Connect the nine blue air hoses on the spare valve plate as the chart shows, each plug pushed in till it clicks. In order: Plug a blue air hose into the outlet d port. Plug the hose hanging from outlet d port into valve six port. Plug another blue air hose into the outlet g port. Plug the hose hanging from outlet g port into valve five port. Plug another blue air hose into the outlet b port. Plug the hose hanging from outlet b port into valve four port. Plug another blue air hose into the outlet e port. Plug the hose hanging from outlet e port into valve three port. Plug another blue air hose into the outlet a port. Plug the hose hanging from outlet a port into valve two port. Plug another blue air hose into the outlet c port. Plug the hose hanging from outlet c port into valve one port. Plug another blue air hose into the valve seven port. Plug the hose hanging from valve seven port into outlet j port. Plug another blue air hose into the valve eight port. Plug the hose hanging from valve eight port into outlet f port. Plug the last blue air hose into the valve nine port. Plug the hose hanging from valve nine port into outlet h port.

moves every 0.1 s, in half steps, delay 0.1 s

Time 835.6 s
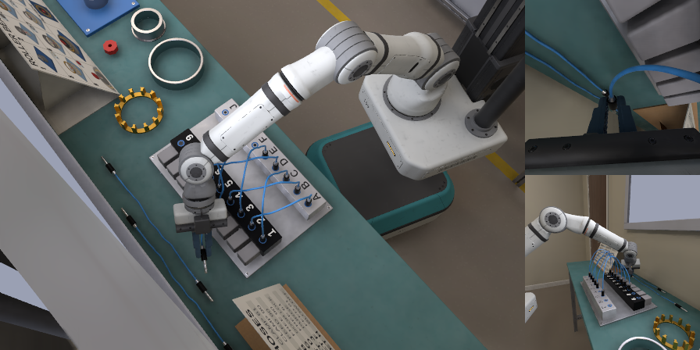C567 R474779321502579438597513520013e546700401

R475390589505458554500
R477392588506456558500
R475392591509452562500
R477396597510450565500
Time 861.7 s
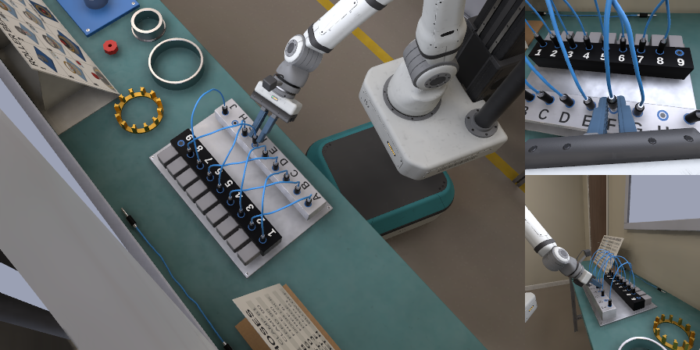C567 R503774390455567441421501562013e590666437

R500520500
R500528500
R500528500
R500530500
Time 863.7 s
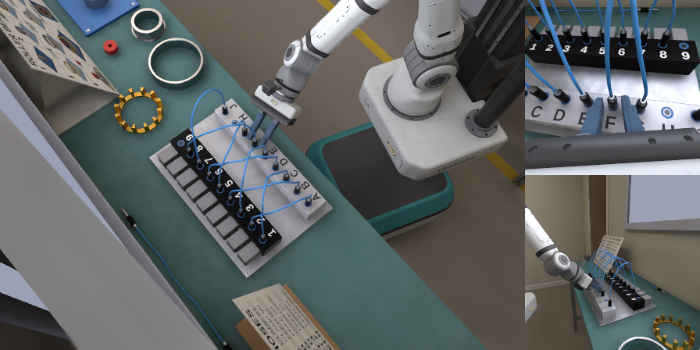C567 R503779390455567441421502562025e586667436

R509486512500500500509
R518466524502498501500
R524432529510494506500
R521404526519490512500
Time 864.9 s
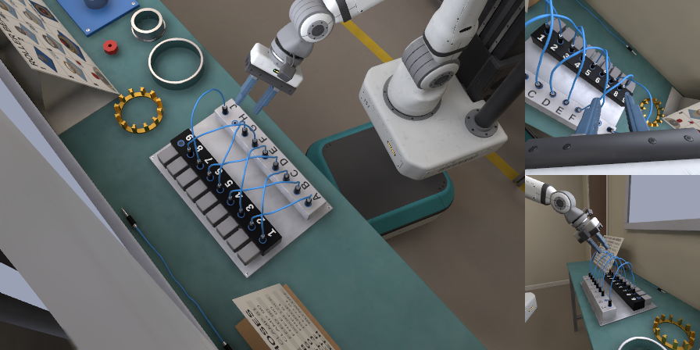C567 R495731385448578466415450516034e612663441

R395500411559462520500
R395504411559462520500
R398516412560462516500
R400530414559462514500
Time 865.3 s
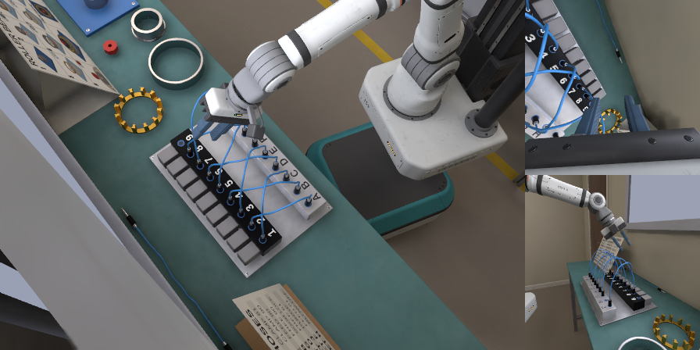C567 R473731366444581485424442470034e587667426

R408558422558462510500
R419582432558462508500
R432604443557464506500
R442614449554466503500
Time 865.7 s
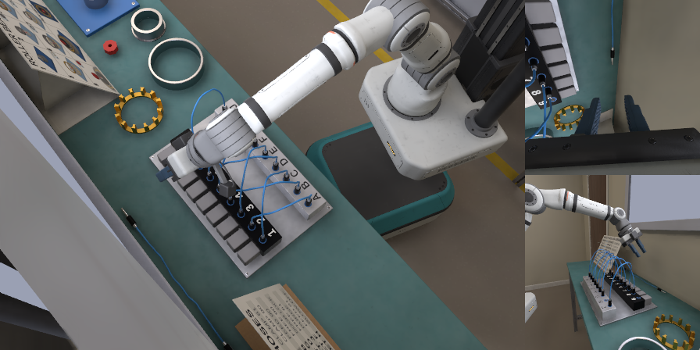C567 R455744351441580504441459430034e566682407

R446620456552470501500
R447622460548472500500
R450616465541476498500
R454602474531482499500
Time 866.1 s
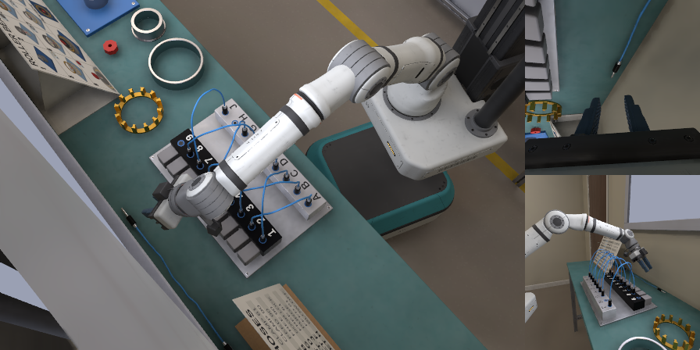C567 R444768342438576519458488410034e552702391

R462578489518488500500
R474554502508494500500
R485526506
hold
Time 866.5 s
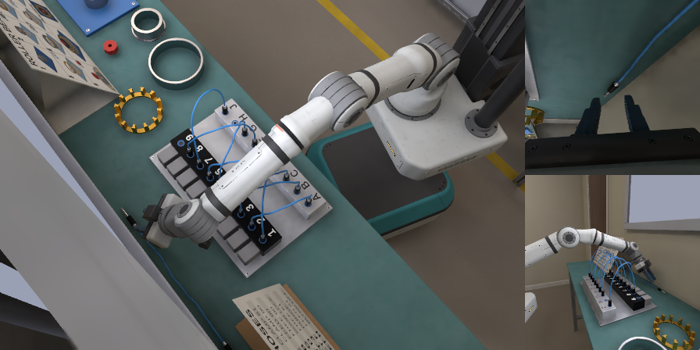C567 R437783340437574523465500406034e543719384

hold
hold
hold
R492508502
R483518504
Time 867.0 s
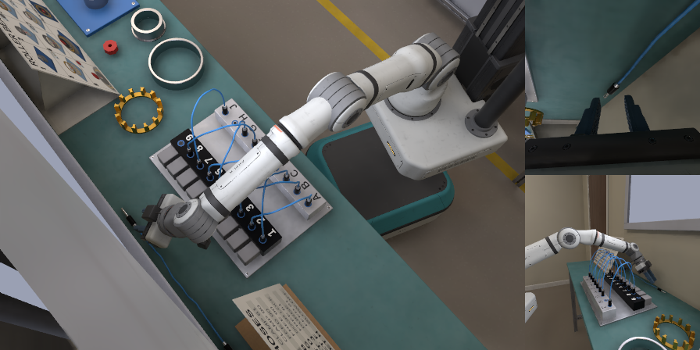C567 R437783340437574523465500406034e543719384

R475530506
R470532505502500500500
R471532507
R475530508
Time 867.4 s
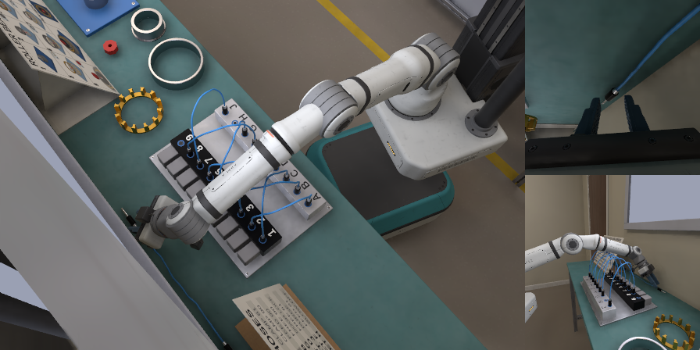C567 R431789341438574524465501406034e540725384

R484522508
R491514504
R494508501
hold
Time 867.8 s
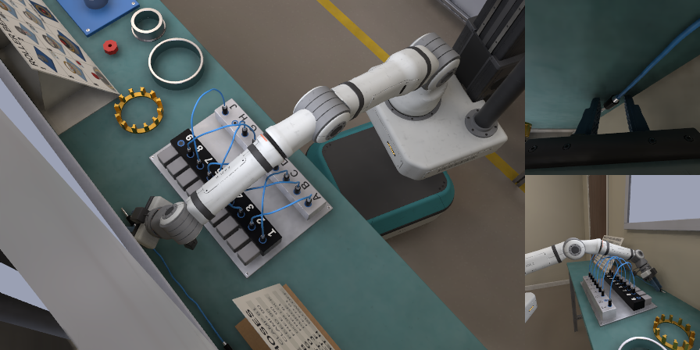C567 R428793342438574524465501406034e537731384

hold
R498504500500502500467
hold
hold
hold
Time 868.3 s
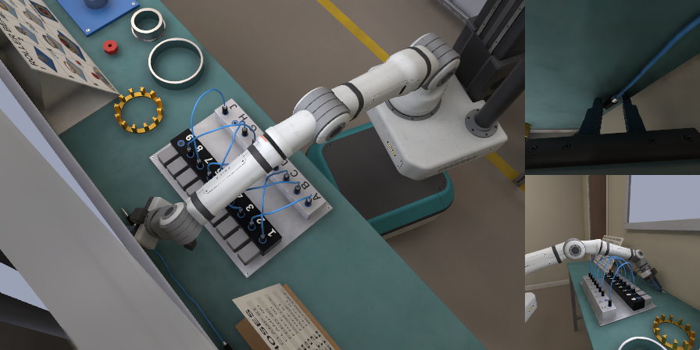C567 R428793342437574524464500407023e537732383

hold
hold
hold
hold
R504486499
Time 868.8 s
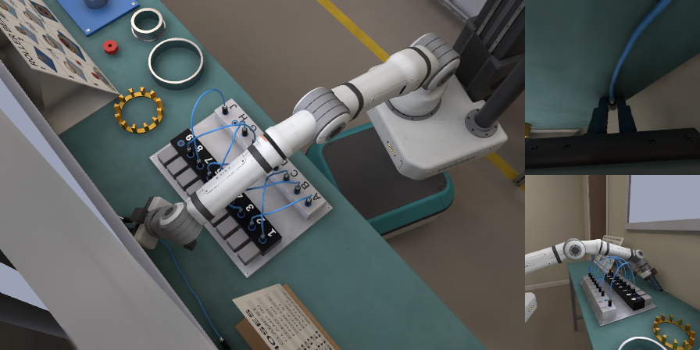C567 R428793342437574524464500407013e537732383

R510468498497500497500
R518448506483506488500
R524438523465512474500
R527428541451522461500
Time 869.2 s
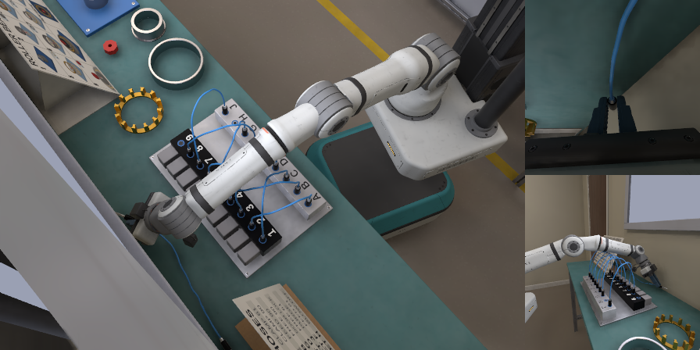C567 R430787342442579520462495408013e538728385

R532424552445532454500
R536422561447542451500
R540422570449550453500
R546428583451558459500
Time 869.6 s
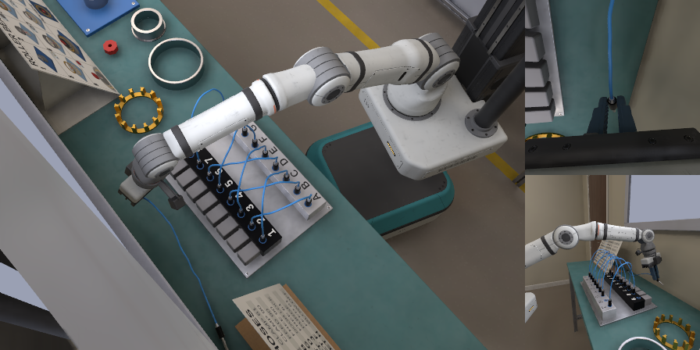C567 R437771353472596498436479426013e536717398

R550440595452564465500
R553460598449560468500
R553480596441554469500
R549494591434544467500
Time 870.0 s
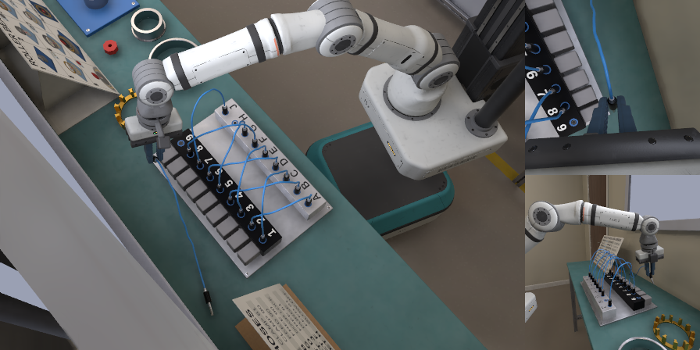C567 R447761372489595471408479468013e540699416

R546498585432536468500
R536506571436526468500
R529514557446516472500
R516528533464508480500
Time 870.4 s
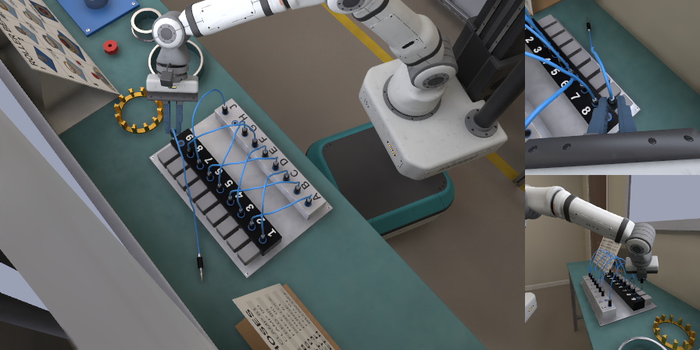C567 R456761388496574433400493498013e546688434

R507534513483504490500
R502524501
hold
hold
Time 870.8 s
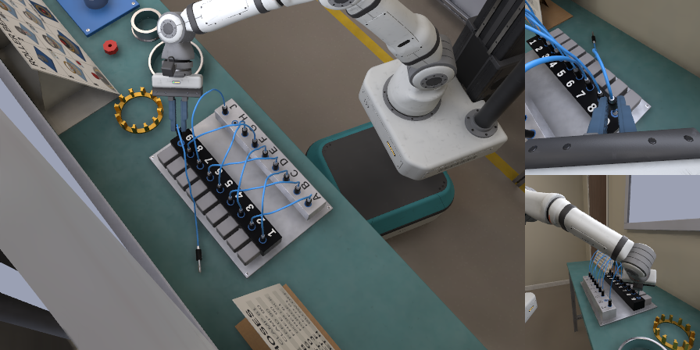C567 R457767391499566425400500501013e543691439

hold
hold
R498508499498500499500
R495514495
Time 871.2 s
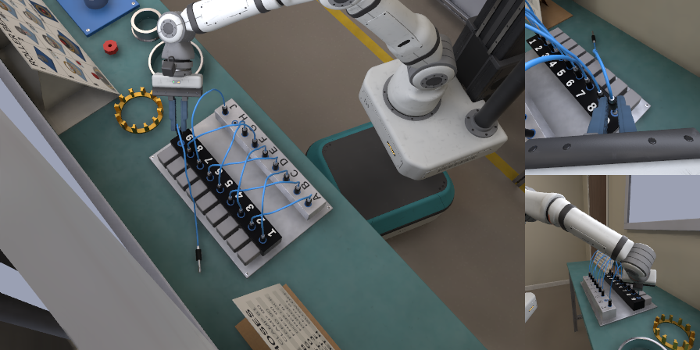C567 R457767391499566425400499501013e543691439

R495516497
R500512498
R502512500
R500514500
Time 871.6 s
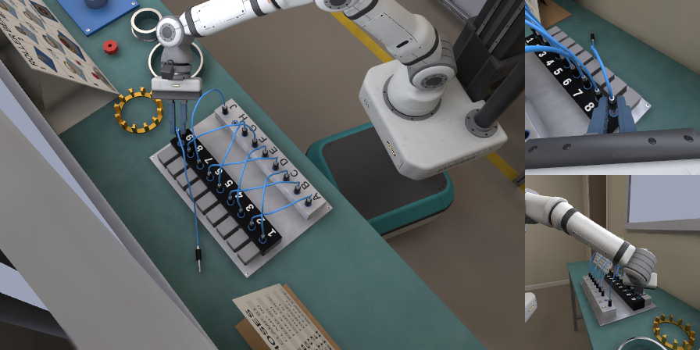C567 R457770390499565424400500501013e542693438

R500514500
R500514500
R500512500
R500506500
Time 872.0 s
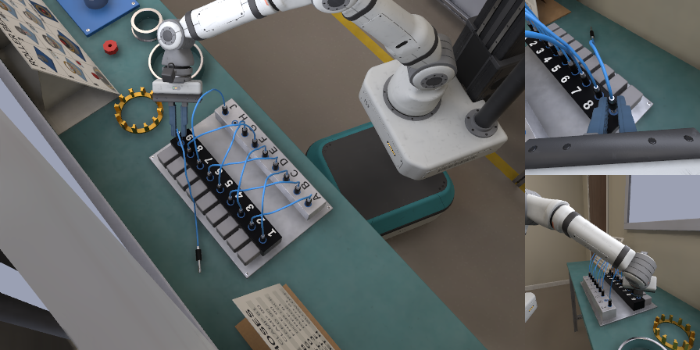C567 R457773390499565424400500501013e541693438

hold
hold
hold
hold
R500510500
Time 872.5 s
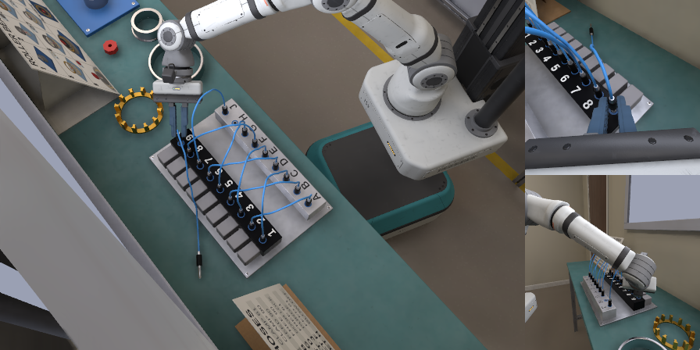C567 R457773390499565424400500501013e541694438

R500520500
R500526500
R500528498500500500500
R500530498
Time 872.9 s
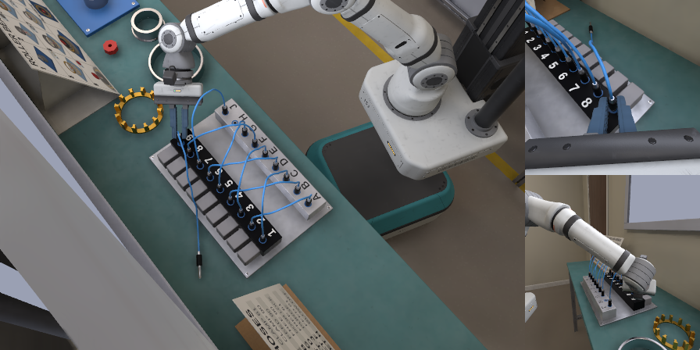C567 R457775390499565424400500501013e540694438

R500534498
R500526500
R500516500
R500506500
